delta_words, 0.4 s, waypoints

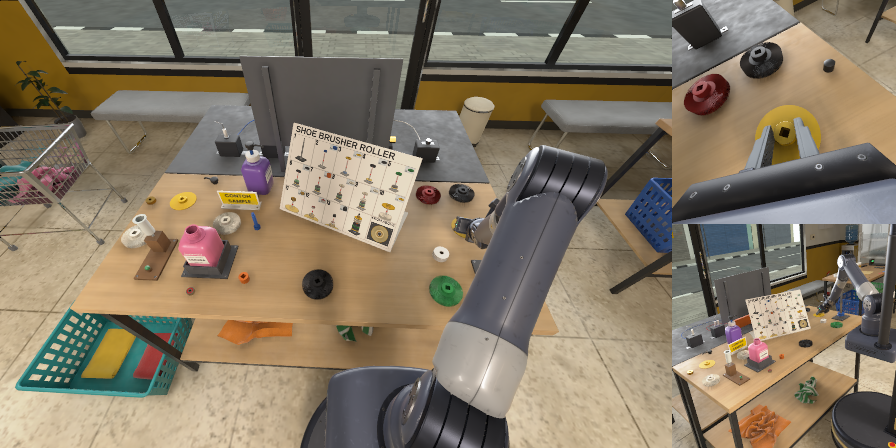R 443 714 604, 21 67 71, 96 0 -29, 30. Base. Head 2 50. Camera 733, 0 76 65, 100 0 0

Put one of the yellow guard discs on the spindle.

R left 29 up 126 near 78 tipnear 8 cw 17 tipleft 2 close 9 B500500500
